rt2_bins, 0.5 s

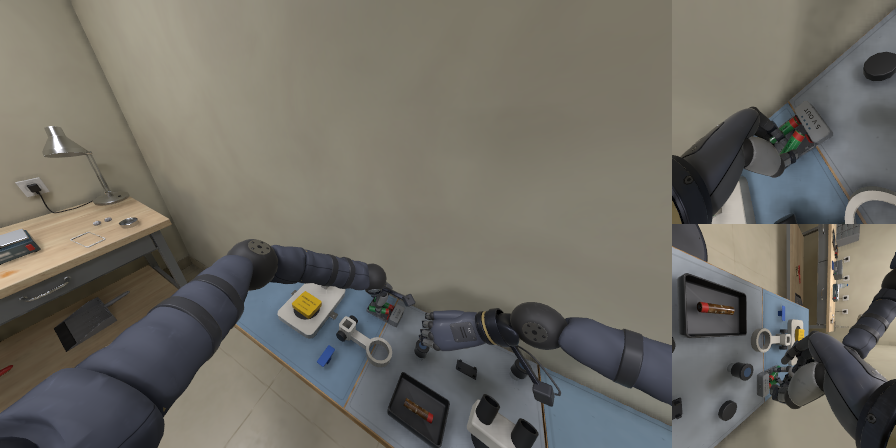R 494 -123 151, 55 15 -82, -39 92 -9, 23, tips 15 20 124, 15 73 125, 7 43 74, -10 40 66, -21 39 60. L 629 15 28, -11 10 -99, -94 32 14, 3, tips 23 -34 124, 16 -59 125, 7 -45 63, -10 -43 56, -22 -42 51. Camera 132 24 676, 81 23 -55, 27 -96 0

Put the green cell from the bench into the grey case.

0 128 128 128 128 128 128 194 128 128 128 128 128 128 128 128 128 128 128 128 128 128 128 128 127 135 128 128 128 255 126 136 133 126 120 134 128 128 128 128 128 128 128 128 128
